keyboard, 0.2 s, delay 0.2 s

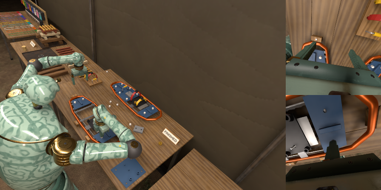R -149 950 733, 1 100 0, 67 0 -74, 0. L -401 876 1197, 0 100 0, 74 0 67, 102. Base. Camera 1829, 8 62 78, 99 -12 0

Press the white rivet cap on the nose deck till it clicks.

R> r13
